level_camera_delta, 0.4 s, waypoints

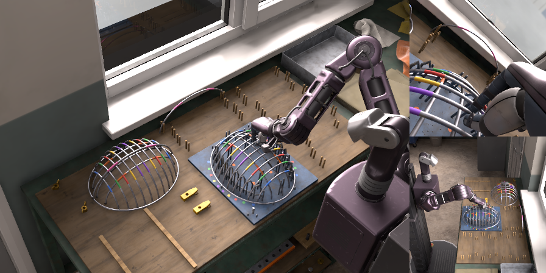R 186 1140 1053, -11 98 16, -53 -19 83, 0, tips 13 31 104, 14 44 106, 6 37 55, -8 34 50, -18 34 46. Base. Camera 1269, 2 73 68, 100 -3 0

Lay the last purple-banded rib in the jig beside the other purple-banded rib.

R501502500t501500500i500499500m500500500r500500500l500500500 B500500500
